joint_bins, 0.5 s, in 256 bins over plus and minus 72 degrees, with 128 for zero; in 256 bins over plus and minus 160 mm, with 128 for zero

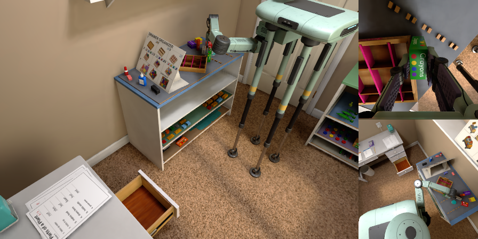R joints -87 99 80 125 76 93 10, 579 156 856, 0 0 -100, -74 -67 0, 26. Torso joints 593. Base. Camera -666 1313 1695, 60 -41 -69, -56 -83 1

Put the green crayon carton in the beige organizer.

124 138 109 112 112 143 169 36 128 128 128 128
